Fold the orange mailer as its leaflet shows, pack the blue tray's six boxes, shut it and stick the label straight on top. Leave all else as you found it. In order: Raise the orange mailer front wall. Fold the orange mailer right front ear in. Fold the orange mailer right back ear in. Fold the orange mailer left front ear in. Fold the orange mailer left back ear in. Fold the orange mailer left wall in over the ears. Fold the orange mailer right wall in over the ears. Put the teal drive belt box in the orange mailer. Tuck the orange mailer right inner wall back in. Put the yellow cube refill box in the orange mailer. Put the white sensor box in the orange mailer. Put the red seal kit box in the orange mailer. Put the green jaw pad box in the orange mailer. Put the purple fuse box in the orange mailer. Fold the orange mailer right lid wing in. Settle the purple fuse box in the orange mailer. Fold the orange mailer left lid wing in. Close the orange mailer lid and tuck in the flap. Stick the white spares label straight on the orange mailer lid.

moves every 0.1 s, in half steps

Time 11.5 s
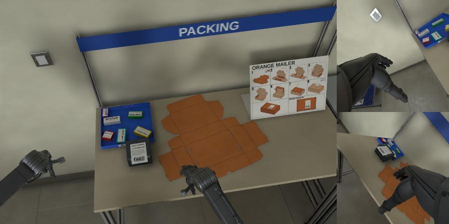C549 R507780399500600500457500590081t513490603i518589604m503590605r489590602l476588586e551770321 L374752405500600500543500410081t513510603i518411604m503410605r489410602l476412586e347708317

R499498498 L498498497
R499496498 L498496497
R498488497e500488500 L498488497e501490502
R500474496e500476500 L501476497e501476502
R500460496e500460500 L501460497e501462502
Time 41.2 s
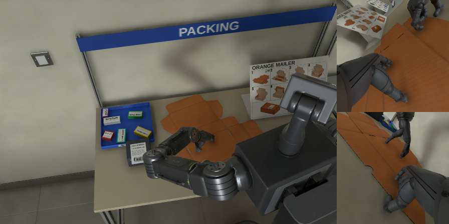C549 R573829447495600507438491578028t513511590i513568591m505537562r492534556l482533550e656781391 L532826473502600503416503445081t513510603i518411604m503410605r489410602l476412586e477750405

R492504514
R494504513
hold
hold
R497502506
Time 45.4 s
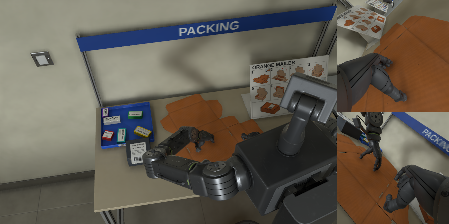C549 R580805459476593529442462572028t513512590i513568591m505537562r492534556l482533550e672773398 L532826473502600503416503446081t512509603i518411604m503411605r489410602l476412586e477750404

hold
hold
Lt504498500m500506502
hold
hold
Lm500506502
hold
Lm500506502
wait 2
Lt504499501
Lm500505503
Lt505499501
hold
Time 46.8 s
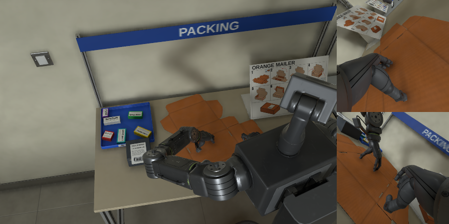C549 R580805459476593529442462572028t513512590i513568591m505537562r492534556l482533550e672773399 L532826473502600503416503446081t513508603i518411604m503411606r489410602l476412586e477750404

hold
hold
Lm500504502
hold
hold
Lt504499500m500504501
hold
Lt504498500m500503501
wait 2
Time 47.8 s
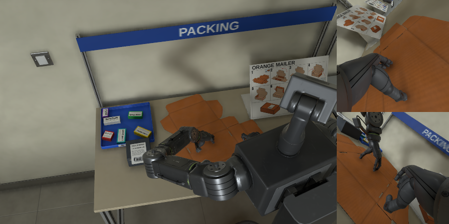C549 R580805459477593529442462572028t513512590i513568591m505537562r492534556l482533550e672773399 L532826473501600502416502446081t513508603i518411604m504410605r489410602l476412586e477750405

hold
hold
hold
Lm499504503
hold
hold
hold
Lt504498501
hold
hold
Lm500503502
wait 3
Lm500503501
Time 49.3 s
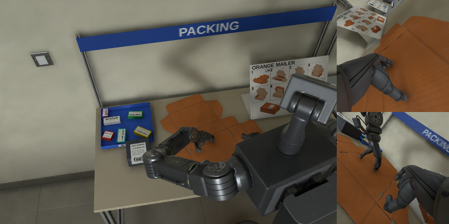C549 R580805459477593529442462572028t513512590i513568591m505537562r492534556l482533550e672773399 L532826473502600503416503446081t513508603i518411604m503411606r489410602l476412586e477750404

hold
hold
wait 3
Lm500502502
R493518488495500496500
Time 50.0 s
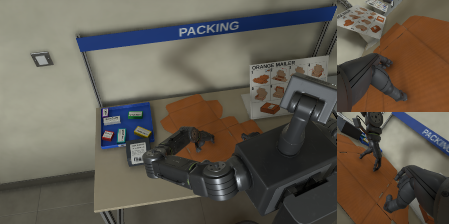C549 R580805459477593529442463572028t513512590i513568591m505537562r492534556l482533550e672773399 L532826473501600502416502446081t513508603i518411604m503411605r489410602l476412586e477750405

R478552466487500489500
R466582446478500483500e456528484
R460596435475500480500 Lm499502502
R466592446473500478500
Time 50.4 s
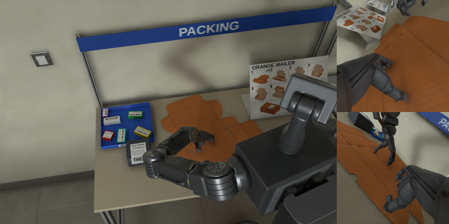C549 R575819450486597518439477576028t513512590i513568591m505537562r492534556l482533550e665777396 L532826473501600502416502446081t513508603i518411604m503410605r489410602l476412586e477750405

R479580468475500480500
R492562491479498484500
R498538504
R497520511
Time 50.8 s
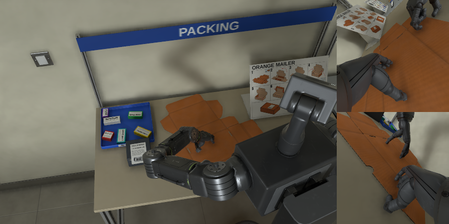C549 R573829447494600507437491578028t512512590i513568591m505537562r492534556l482533550e659780397 L532826473501600502416502446081t513508603i518411604m503410605r489410602l476412586e477750405

R495508512
R495504512 Lt503498500m500502502
R495504512t501499500
R497504511
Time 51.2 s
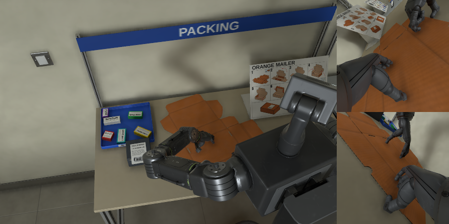C549 R572829448495600507437492578029t513511590i513568591m505537562r492534556l482533550e658781399 L532826473501600502416502446081t512507603i518411604m503410605r489410602l476412586e477750405

Lt504499500
hold
Rt500501500
Lm501503502
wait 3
Rt499502500
Lm501504503
R499506505
Lm501504502
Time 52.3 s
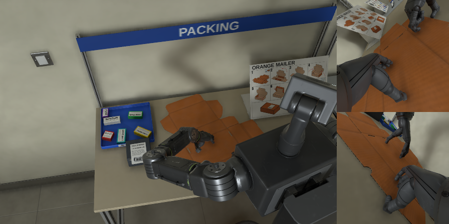C549 R572829448495600506437492578029t513510591i513568591m505537562r492534556l482533550e658781399 L532826473501600503416503446081t513507603i518411604m503410606r489410602l476412586e477750404

hold
Rt499503499
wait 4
R497504506
R497502506
R497498506
R498492508505502504500 Lm501504501
R497486506510500508500t499503499
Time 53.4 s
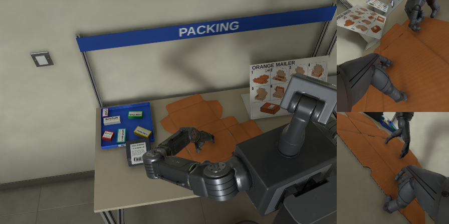C549 R572829448494600508438490578029t513510591i513568591m505537562r492534556l482533550e658781399 L532826473501600502416502446081t513508603i518411604m503410605r489410602l476412586e477750404

R499478505518500515500
R499474505522500517500 Lm501504502
R499478505517500513500t499504498
hold
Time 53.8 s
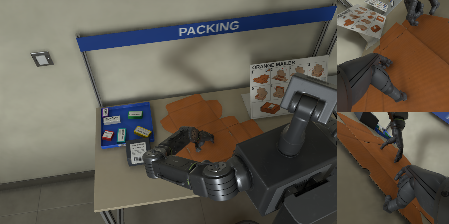C549 R572825449486597518439477576029t513510591i513568591m505537562r492534556l482533550e661779394 L532826473501600502416502446081t513508603i518411604m503410605r489410602l476412586e477750405

R497494506504500502500t499504498
Lm501505502
R497498506t498505497
hold
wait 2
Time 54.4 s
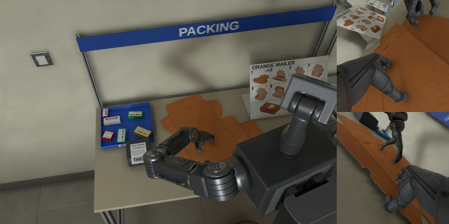C549 R572825448486597518439477576029t513511591i513568591m505537562r492534556l482533550e661779393 L532826473501600502416502446081t513508603i518411604m503410605r489410602l476412586e477750405

Lm502505503
hold
Rt499504497
hold
Rt499504496
hold
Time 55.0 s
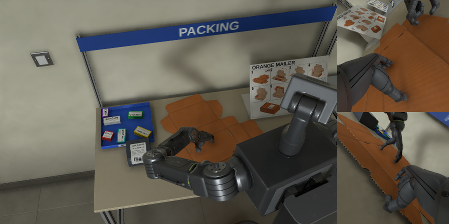C549 R572825448486597518439477576028t513511591i513568591m505537562r492534556l482533550e661779393 L532826473501600503416503446081t513508603i518411604m503410606r489410602l476412586e477750404

Lm502505502
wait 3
Rt499502497
hold
Rt499502498
Lm502505501
hold
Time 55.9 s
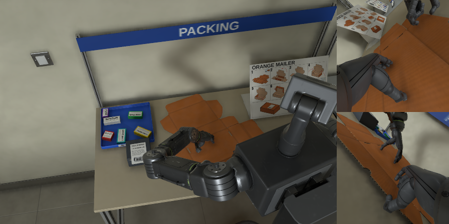C549 R572825448486597518439477576028t513512590i513568591m505537562r492534556l482533550e661779393 L532826473501600503416502446081t513508603i518411604m503410605r489410602l476412586e477750404

Rt499502498
hold
Rt499502498
hold
hold
Rt499502498
Lm502506503
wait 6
Rt499501498
R497496506505500504500
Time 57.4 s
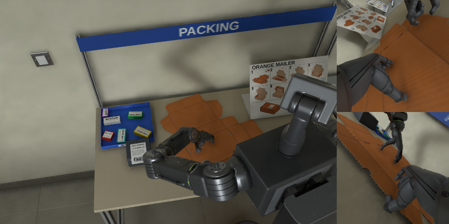C549 R572825448486597518439477576028t513511590i513568591m505537562r492534556l482533550e661779393 L532826473501600503416503446081t513508603i518411604m503410605r489410602l476412586e477750404

R498492508511500510500
R498486508517500513500
R498484508521500516500t499502498 Lm502506502
R498480508522500517500
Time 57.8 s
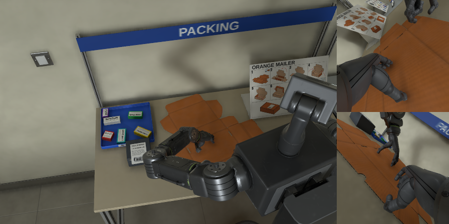C549 R572823450479594526441466574027t512513590i513568591m505537562r492534556l482533550e661778389 L532826473501600503416503446081t513508603i518411604m503410605r489410602l476412586e477750404

R500478504525500520500t501499500e493488444
R500474504528500523500t501498501e481486428
R500472504530500524500e461486414
R499472505528500523500e440484405
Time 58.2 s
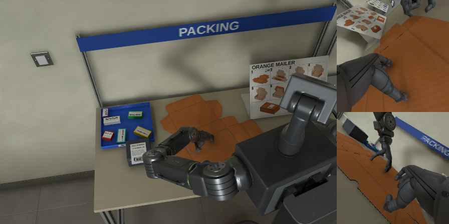C549 R571818451467585541447448567028t513512590i513568591m505537562r492534556l482533550e659776378 L532826473501600502416502446081t514508603i518411604m504410605r489410602l476412586e477750405

R496472509525500520500t500499500
R497478511520500514500
R500486507512500509500
hold
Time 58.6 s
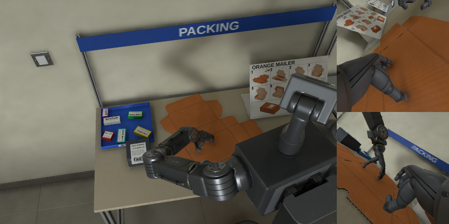C549 R570814453459576551452435559029t513511590i513568591m505537562r492534556l482533550e647773365 L532826473501600502416502446081t514508603i518411604m504410605r489410602l476412586e477750405

hold
Lm501506502
Lt502498501
hold
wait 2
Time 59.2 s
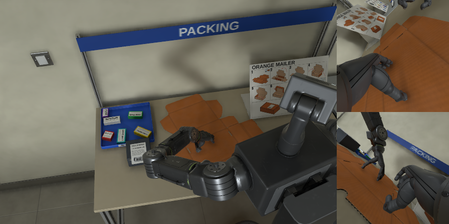C549 R571813453459575551453434559029t513511590i513568591m505537562r492534556l482533550e645773363 L532826473501600502416502446081t513508603i518411604m503410605r489410602l476412586e477750405

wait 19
Lm501505502
hold
hold
hold
hold
hold
hold
Lt503498500
hold
hold
hold
hold
hold
hold
hold
hold
Lm502506503
hold
hold
hold
hold
Lm501506502
hold
hold
hold
hold
hold
Lm501506501
hold
Lm501507501
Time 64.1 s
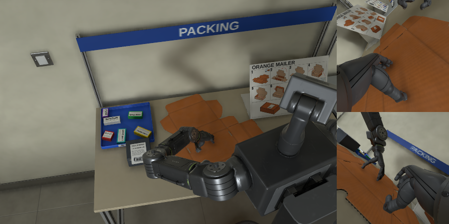C549 R571813453459575551453434559029t513511590i513568591m505537562r492534556l482533550e645773363 L532826473501600502416502446081t514508602i518411604m503410605r489410602l476412586e477750405

hold
hold
Lm501507503
hold
hold
hold
hold
hold
hold
Lm502507503
hold
hold
hold
hold
Lm501507502
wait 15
Lm501508502
hold
hold
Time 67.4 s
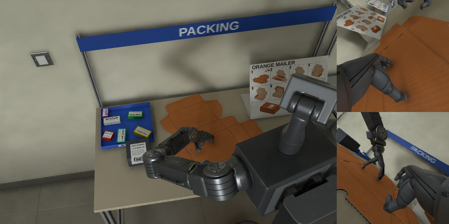C549 R571813453459575551453434559029t513511590i513568591m505537562r492534556l482533550e645773363 L532826473501600502416502446081t514508603i518411604m503410605r489410602l476412586e477750405

hold
R501506497488500491500
R504512491476500482500
R510522485469500474500
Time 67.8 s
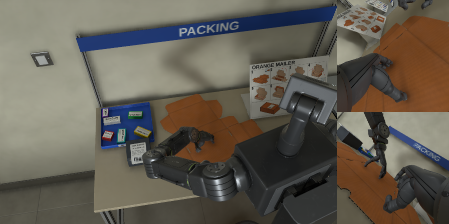C549 R571814452464582545449442564029t513511590i513568591m505537562r492534556l482533550e655775372 L532826473501600502416502446081t514508603i518411604m503410605r489410602l476412586e477750405

R512528481465500472500
R509532483464498470500
R505534485464498470500
R504538491464498470500
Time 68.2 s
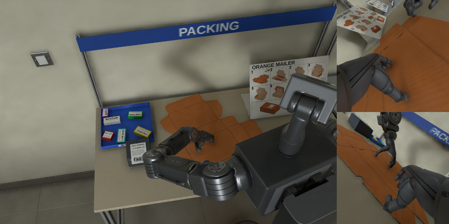C549 R573821448479594526441466574029t513511590i513568591m505537562r492534556l482533550e665776390 L532826473501600502416502446081t514508602i518411604m503410605r489410602l476412586e477750405

R500538496465498472500
R499540498469498474500
R498538501475498480500
R498530504483500487500 Lm501507502
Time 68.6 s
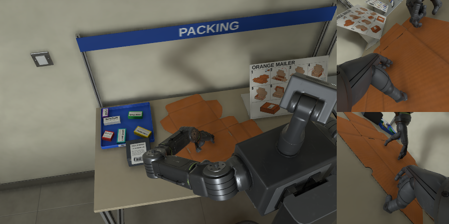C549 R573828447493599509437489577029t513511590i513568591m505537562r492534556l482533550e662779399 L532826473501600502416502446081t514508602i518411604m503410605r489410602l476412586e477750405

R497520506
R496510509
R495504512
R495504515
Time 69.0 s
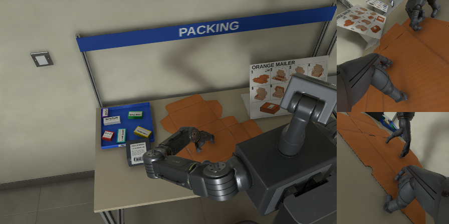C549 R573829448495600506437492577029t513511590i513568591m505537562r492534556l482533550e660780401 L532826473501600502416502446081t513508602i518411604m503410605r489410602l476412586e477750405

R495504512 Lm502507503
R498504508
R499504505504500502500
R499500505508500507500
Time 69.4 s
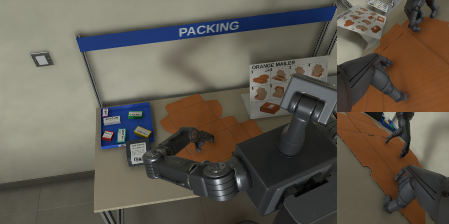C549 R572829449495600507437491577030t513510591i513568591m505537562r492534556l482533550e660781402 L532826473501600503416503446081t513508603i518411604m503410605r489410602l476412586e477750404

R500498504515500514500t499502500
R500494504522500517500
R500494504523500519500
R499492503523500519500t499503499 Lm502507502
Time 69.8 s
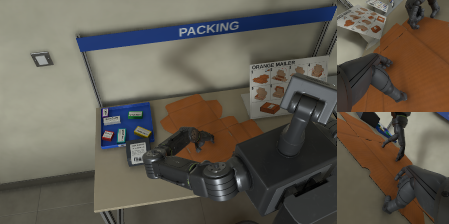C549 R572828449485597518439477576031t514509591i513568591m505537562r492534556l482533550e662779397 L532826473501600503416503446081t513508603i518411604m503410605r489410602l476412586e477750404

R499490503523500519500t498504499e507490457
R499488503525500520500e503490450
R499486503525500520500t498505498e496490445
R500484504523500519500t498505498e487490438
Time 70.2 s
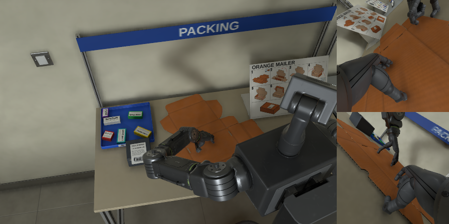C549 R573826449475592531442460571031t514509592i513568591m505537562r492534556l482533550e663777389 L532826473501600503416503446081t513508603i518411604m503410605r489410602l476412586e477750404

R498484504519500517500t497506497e479490436
R496484505519500517500e470490432
R498486504520500514500t498506497 Lm503507502
Rt499504498
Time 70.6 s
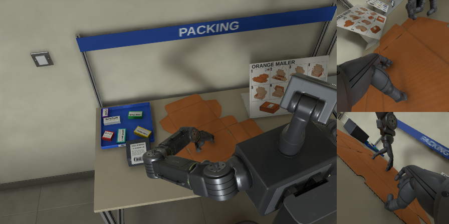C549 R572822450466585541447447566025t512515589i513568591m505537562r492534556l482533550e658776378 L532826473501600502416503446081t514508603i518411604m503410605r489410602l476412586e477750405

R502498499t501498501
Rt501496501
hold
hold
Rt500499500
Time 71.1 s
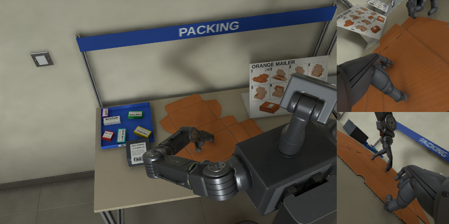C549 R572822450466584542447446565028t513511590i513568591m505537562r492534556l482533550e656775374 L532826473501600502416502446081t514507603i518411604m503410605r489410602l476412586e477750405

hold
hold
hold
Lm502508502
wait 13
Lm502508503
hold
hold
hold
hold
hold
hold
hold
hold
Lm502508502
hold
hold
hold
Lt502499501
hold
Lm502508502
hold
Lt502498500
hold
hold
hold
hold
hold
hold
hold
hold
hold
hold
hold
hold
Lt503499500
hold
hold
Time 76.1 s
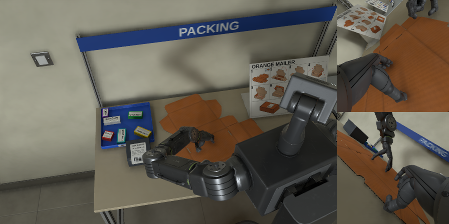C549 R572822450466584542447446565028t513511590i513568591m505537562r492534556l482533550e656775374 L532826473501600502416503446081t514508602i518411604m503410605r489410602l476412586e477750405

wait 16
Lm502508503
hold
hold
hold
hold
hold
hold
hold
R485496479492498493500 Lm502508502
R469496455482498485500
